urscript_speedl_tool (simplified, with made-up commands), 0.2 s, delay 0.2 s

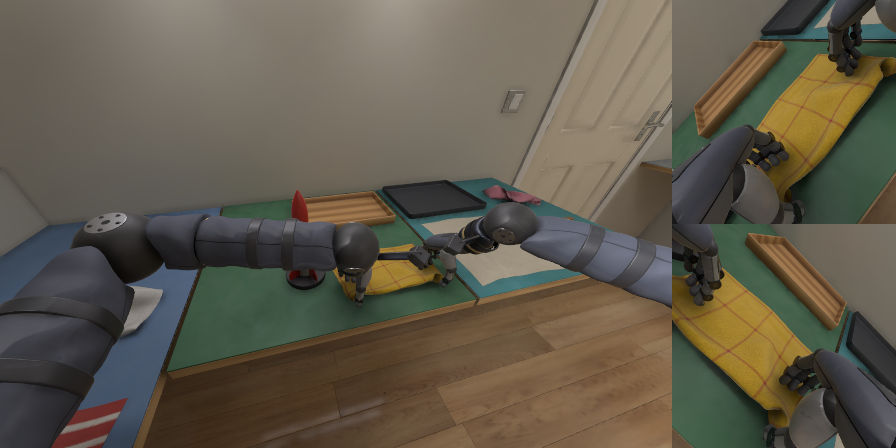R 241 406 403, 1 100 -4, -42 4 90, 52, tips 15 13 124, 21 80 125, 4 80 125, -12 81 122, -28 82 109. L 53 407 352, 1 100 -4, -8 -4 -100, 52, tips 15 -13 125, 21 -80 125, 4 -81 125, -12 -81 122, -28 -82 109. Base. Head -5 33. Camera 1223, 0 54 84, 100 0 0

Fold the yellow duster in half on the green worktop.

right: speedl(in_tool([0.005, -0.022, -0.001, 0.00, 0.00, 0.00]), a=5)
right: rq_move(116)
right: set_thumb([0.000, 0.000, 0.000])
right: set_index([0.000, 0.000, 0.000])
right: set_middle([0.000, 0.000, 0.000])
right: set_ring([0.000, 0.000, 0.000])
right: set_little([0.000, 0.000, 0.000])
left: speedl(in_tool([0.004, 0.014, 0.003, 0.00, 0.00, 0.00]), a=5)
left: rq_move(114)
left: set_thumb([0.000, 0.000, 0.000])
left: set_index([0.000, 0.000, 0.000])
left: set_middle([0.005, -0.003, 0.005])
left: set_ring([0.000, 0.000, 0.000])
left: set_little([0.000, 0.000, 0.000])
set_base([0.000, 0.000, 0.00])
set_head([0.00, 0.00])
